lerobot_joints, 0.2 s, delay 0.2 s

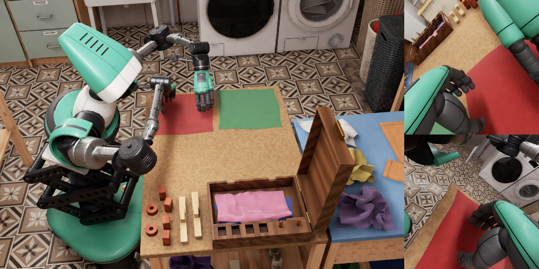R joints 134 23 -84 117 116 -57 -8, 351 117 51, 1 0 -100, -21 98 0, 56, tips 15 11 124, 21 82 125, 4 82 125, -13 83 122, -28 85 110. L joints 122 67 -76 116 117 -73 -27, 500 149 51, 4 0 -100, -21 98 -1, 56, tips 15 -11 124, 21 -82 126, 4 -82 125, -13 -82 122, -28 -85 109. Torso joints 55. Base. Camera 778 -1155 1171, -15 70 -70, 98 17 -4
{"right_j1.pos": 133.9, "right_j2.pos": 23.3, "right_j3.pos": -83.7, "right_j4.pos": 117.1, "right_j5.pos": 116.4, "right_j6.pos": -57.2, "right_j7.pos": -7.7, "right_grip.pos": 58, "right_thumb_x.pos": 15.1, "right_thumb_y.pos": 11.3, "right_thumb_z.pos": 124.2, "right_index_x.pos": 21.3, "right_index_y.pos": 82.4, "right_index_z.pos": 125.0, "right_middle_x.pos": 4.0, "right_middle_y.pos": 82.2, "right_middle_z.pos": 125.1, "right_ring_x.pos": -12.7, "right_ring_y.pos": 82.6, "right_ring_z.pos": 121.7, "right_little_x.pos": -27.7, "right_little_y.pos": 84.7, "right_little_z.pos": 109.6, "left_j1.pos": 121.6, "left_j2.pos": 66.8, "left_j3.pos": -75.6, "left_j4.pos": 115.7, "left_j5.pos": 116.8, "left_j6.pos": -72.9, "left_j7.pos": -27.4, "left_grip.pos": 58, "left_thumb_x.pos": 14.7, "left_thumb_y.pos": -11.0, "left_thumb_z.pos": 124.1, "left_index_x.pos": 21.2, "left_index_y.pos": -82.0, "left_index_z.pos": 125.7, "left_middle_x.pos": 4.1, "left_middle_y.pos": -82.3, "left_middle_z.pos": 125.2, "left_ring_x.pos": -12.7, "left_ring_y.pos": -82.4, "left_ring_z.pos": 121.8, "left_little_x.pos": -27.5, "left_little_y.pos": -84.7, "left_little_z.pos": 109.0, "t1.pos": 54.9, "forward.pos": 0.0, "left.pos": 0.0, "turn_left.pos": 0.0}

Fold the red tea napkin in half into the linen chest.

{"right_j1.pos": 132.1, "right_j2.pos": 23.3, "right_j3.pos": -85.9, "right_j4.pos": 118.8, "right_j5.pos": 113.1, "right_j6.pos": -55.0, "right_j7.pos": -6.9, "right_grip.pos": 59, "right_thumb_x.pos": 15.2, "right_thumb_y.pos": 11.4, "right_thumb_z.pos": 124.2, "right_index_x.pos": 21.3, "right_index_y.pos": 83.0, "right_index_z.pos": 124.8, "right_middle_x.pos": 4.1, "right_middle_y.pos": 82.3, "right_middle_z.pos": 125.1, "right_ring_x.pos": -12.6, "right_ring_y.pos": 82.8, "right_ring_z.pos": 121.7, "right_little_x.pos": -27.7, "right_little_y.pos": 84.8, "right_little_z.pos": 109.6, "left_j1.pos": 118.8, "left_j2.pos": 69.1, "left_j3.pos": -76.3, "left_j4.pos": 117.8, "left_j5.pos": 115.4, "left_j6.pos": -70.6, "left_j7.pos": -29.1, "left_grip.pos": 58, "left_thumb_x.pos": 14.8, "left_thumb_y.pos": -11.1, "left_thumb_z.pos": 124.1, "left_index_x.pos": 21.2, "left_index_y.pos": -81.9, "left_index_z.pos": 125.7, "left_middle_x.pos": 4.1, "left_middle_y.pos": -82.4, "left_middle_z.pos": 125.1, "left_ring_x.pos": -12.6, "left_ring_y.pos": -81.9, "left_ring_z.pos": 121.8, "left_little_x.pos": -27.5, "left_little_y.pos": -84.7, "left_little_z.pos": 108.7, "t1.pos": 54.9, "forward.pos": 0.0, "left.pos": 0.1, "turn_left.pos": 0.0}
